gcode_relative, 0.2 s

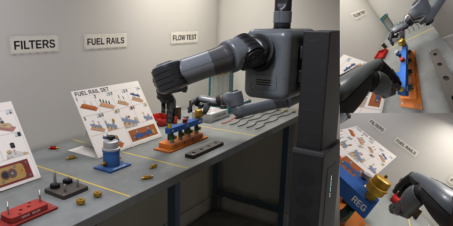R 547 -160 111, 60 12 -79, 77 16 61, 28, tips 17 24 123, 26 69 125, 6 69 124, -13 40 66. L 480 117 136, 0 0 -100, -51 86 0, 0, tips 16 -44 122, 24 -51 124, 6 -47 121, -13 -40 61. Base. Camera -581 1487 544, 60 -77 -21, -79 -61 0

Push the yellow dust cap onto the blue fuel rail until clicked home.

T1 G91 G1 X0.4 Y1.1 Z0.7 A0.0 B0.0 C0.0 S28.7
T2 G91 G1 X0.1 Y0.4 Z2.3 A0.0 B0.0 C0.0 S16.3
T2 M100 (thumb) -2.4 30.9 9.0
T2 M100 (index) 1.1 -21.0 5.1
T2 M100 (middle) 0.0 -19.0 5.2
T2 M100 (ring) 0.0 0.0 3.2
M100 (base) 0.1 0.0 -0.1
